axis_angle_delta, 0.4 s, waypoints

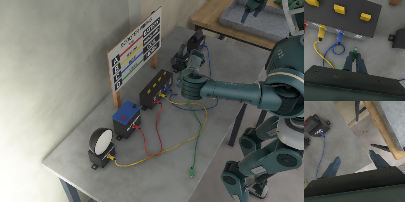R 370 -400 221, 20 -8 -98, -36 -93 0, 88. L 511 83 51, 30 1 -95, 2 -100 0, 12. Base. Camera 38 1103 1133, 36 -58 -73, -85 -53 0

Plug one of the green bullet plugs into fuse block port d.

left position: 1.2 -0.3 -0.4; rotation: -0.31 -0.23 -0.92 1.2; gripper: 0.0
base: 0.0 0.0 0.0
